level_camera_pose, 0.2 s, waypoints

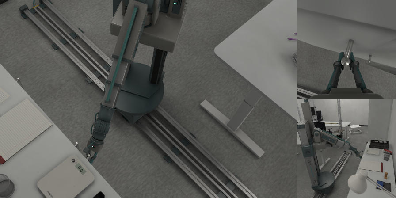R -155 1720 586, -28 81 -51, -88 0 48, 12. Base. Camera 2324, 8 87 49, 100 -9 0
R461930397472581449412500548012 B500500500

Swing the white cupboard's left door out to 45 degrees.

R469930402469582451415500553000
